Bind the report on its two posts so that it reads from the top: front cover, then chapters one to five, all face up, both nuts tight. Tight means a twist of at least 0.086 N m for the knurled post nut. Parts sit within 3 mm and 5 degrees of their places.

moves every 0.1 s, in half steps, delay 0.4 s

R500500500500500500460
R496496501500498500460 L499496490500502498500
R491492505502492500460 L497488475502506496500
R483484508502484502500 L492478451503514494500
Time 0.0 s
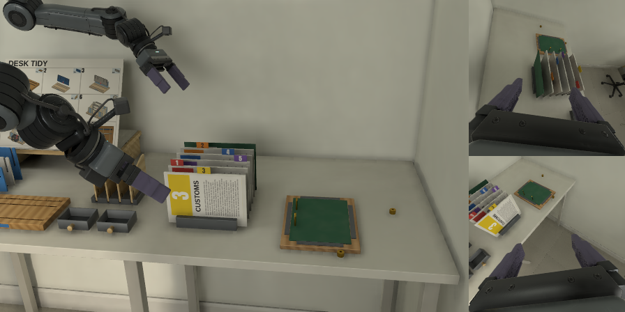C524 R458597438560572535558491419094e349515399 L452591579561568459460482410094e335538621

R474472515504478502460 L487468426505522491500e503504490
R467466520506472503460 L479462409505526489500e500506486
R461464521508468503472 L470458404503526488500e497506488
R461460523508466501500 L463458409503526488500e495504489
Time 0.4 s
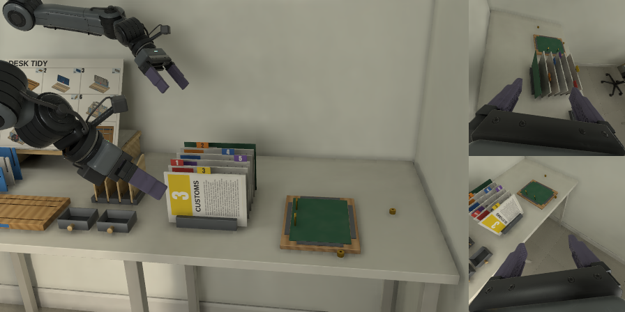C524 R456595439557572540563492423068e349513398 L451589573561567457454484412094e335538621

R459458525508466501500 L455458410503526490500e493502489
R457458525510466501500 L446460413503526490500e489500491
R459456523510466499500 L440460418501526490500e485498492
R459458523510466497500 L435460425499526492500e481496494
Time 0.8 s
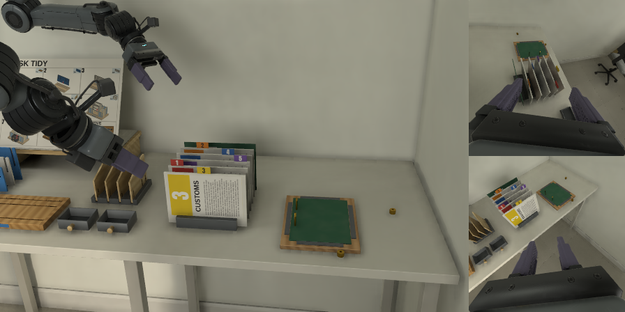C524 R448587444545570555579496439027e349507394 L445580553557563448437492423094e334540618

R459458521510468497500 L430460431499524494500e479494493
R461462521512470499500 L425462436499524494500e476492497
R463464520512472499500 L418462444499524496500e474490501
R472470515510476497500 L416462449498522498500
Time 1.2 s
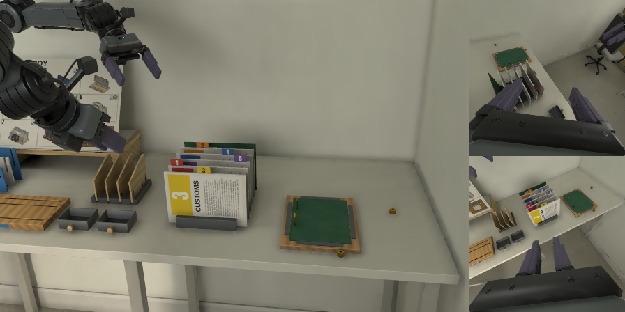C524 R438577449530566569592499461026e349502391 L432571535550560438423498436094e331539616

R481480510506484499500 L413462455496522498500
R489490505504492500500 L414462463496522498500
R496496503502496500500 L415462469498520500500e471482508
L430468475498516502500e475486505
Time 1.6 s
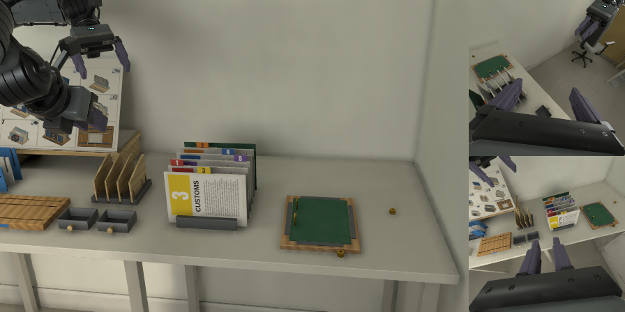C524 R431569453515559579598500481026e350499389 L414562522540558429413501451094e325537616

L452478484498512502500e485492506
L473488493
hold
L498500500
